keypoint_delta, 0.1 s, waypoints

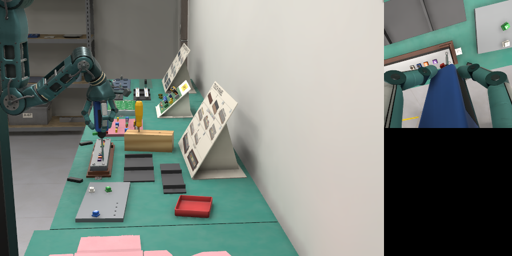R -298 461 1720, 0 100 0, -64 0 -77, 40, tips 0 -28 152, 21 12 151, -28 16 151. Base. Camera 638, 0 26 97, 100 -1 0

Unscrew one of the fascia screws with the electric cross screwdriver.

R500511500490501489509501511t500529485i466480475m537479477 B501500500
